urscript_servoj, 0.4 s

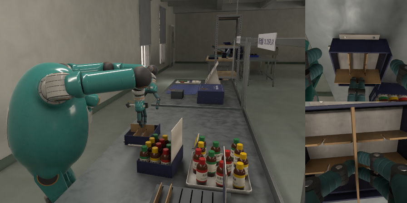R joints 99 31 -89 95 89 -72 28, 431 20 89, 9 3 -100, 54 84 7, 0, tips 0 -7 145, 12 7 146, -12 7 146. L joints 85 51 -71 68 -66 88 -1, 520 165 150, -22 -33 -92, 82 -58 1, 90, tips 0 54 146, 12 -53 147, -12 -53 147. Torso joints 485. Base. Camera 51 -1280 558, 31 92 -24, 94 -33 -2
servoj([1.7267, 0.5463, -1.5592, 1.6646, 1.5532, -1.2513, 0.4815]) # right
rq_move(255) # right
set_thumb([0.000, -0.007, 0.145]) # right
set_index([0.012, 0.007, 0.146]) # right
set_middle([-0.012, 0.007, 0.146]) # right
servoj([1.4918, 0.8876, -1.2377, 1.1899, -1.1503, 1.5342, -0.0224]) # left
rq_move(73) # left
set_thumb([0.000, 0.054, 0.146]) # left
set_index([0.012, -0.053, 0.147]) # left
set_middle([-0.012, -0.053, 0.147]) # left
set_torso([0.485])
set_base([0.000, 0.000, 0.0000])

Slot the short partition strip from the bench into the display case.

servoj([1.7119, 0.5383, -1.5674, 1.6588, 1.5369, -1.2411, 0.4840]) # right
set_thumb([0.000, 0.012, 0.134]) # right
set_index([0.012, -0.009, 0.139]) # right
set_middle([-0.012, -0.009, 0.139]) # right
